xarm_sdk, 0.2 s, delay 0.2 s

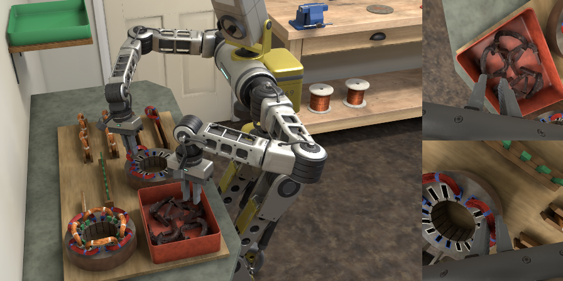R 429 -4 92, -13 12 -98, 71 -68 -17, 11. L 310 380 172, 0 0 -100, 72 -69 0, 21. Base. Camera 509 1409 1028, -20 -81 -54, -97 25 -1
right.set_servo_cartesian([429.5, -4.2, 92.1, -169.9, 0.0, 46.2])
right.set_gripper_position(83)
left.set_servo_cartesian([309.7, 379.6, 171.9, -179.9, 0.2, 46.4])
left.set_gripper_position(160)
base.move(0.0, 0.0, 0.0)

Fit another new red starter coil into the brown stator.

right.set_servo_cartesian([429.4, -4.3, 81.1, -170.0, 0.0, 46.2])
right.set_gripper_position(0)
left.set_servo_cartesian([309.6, 379.6, 171.9, -179.9, 0.2, 46.4])
base.move(-0.2, 0.0, 0.0)
